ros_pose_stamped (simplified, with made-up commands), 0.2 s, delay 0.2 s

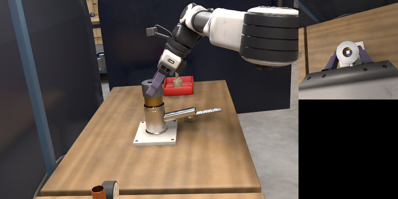R 756 -81 147, 59 2 -81, 5 -100 1, 57. Base. Camera 598 829 431, 17 -93 -33, -98 -15 -10
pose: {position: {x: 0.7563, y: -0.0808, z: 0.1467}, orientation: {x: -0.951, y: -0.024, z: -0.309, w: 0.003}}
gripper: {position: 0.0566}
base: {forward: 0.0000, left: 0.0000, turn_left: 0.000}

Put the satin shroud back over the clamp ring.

pose: {position: {x: 0.7564, y: -0.0808, z: 0.1375}, orientation: {x: -0.951, y: -0.024, z: -0.309, w: 0.003}}
gripper: {position: 0.0426}
base: {forward: -0.0001, left: 0.0000, turn_left: 0.000}
